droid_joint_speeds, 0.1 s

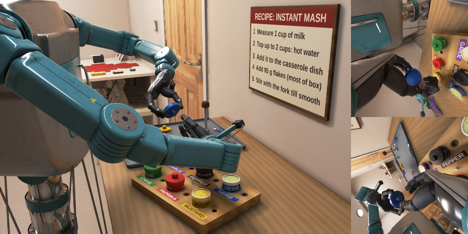R joints 54 15 -68 46 142 -83 51, 428 15 206, -53 69 49, 2 59 -81, 32, tips 16 22 125, 23 69 126, 6 69 125. L joints 68 56 -82 115 124 -42 -144, 391 70 236, 50 -71 -50, 85 50 15, 49, tips 15 -16 124, 24 -80 125, 6 -80 125. Torso joints 384. Base. Camera 394 -923 530, 1 95 -31, 100 -2 -5

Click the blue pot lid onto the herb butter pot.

[-0.06, 0.04, -0.01, 0.25, -0.02, 0.18, 0.15, 0.73, 0.000, 0.000, 0.000, 0.000, 0.000, 0.000, 0.000, 0.000, 0.000, 0.00, 0.00, 0.00, 0.02, -0.01, 0.01, 0.01, 0.64, 0.000, 0.000, 0.000, 0.000, 0.000, 0.000, 0.000, 0.000, 0.000, 0.000, 0.000, 0.000, 0.00]
